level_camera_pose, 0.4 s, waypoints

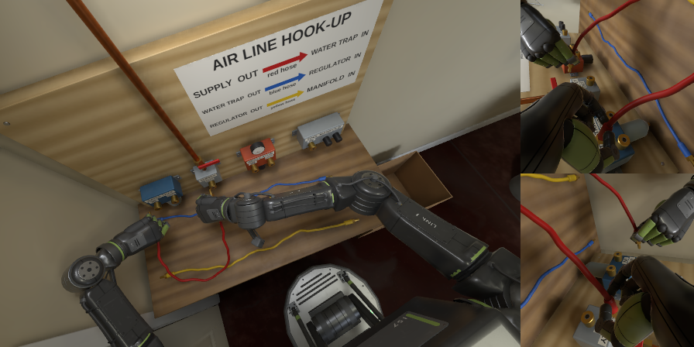R -216 672 210, -24 71 66, -92 6 -39, 2, tips 18 34 106, 18 58 108, 6 45 63, -10 43 55, -22 42 51. L -397 670 143, -31 74 59, -93 -13 -33, 3, tips 18 -34 106, 18 -58 108, 6 -45 62, -10 -43 56, -22 -42 51. Base. Camera 854, -10 91 40, 99 11 0
R446668303476571566408506461002t500500500i500500500m500500500r500500500l500500500 L401668286469574559407487467003t500500500i500500500m500500500r500500500l500500500 B500500500

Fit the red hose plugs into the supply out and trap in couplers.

R446672303478574564408506460000t501506498i501494497 L401672286470577556406487467000t501492496i501508495m500501500l501501501
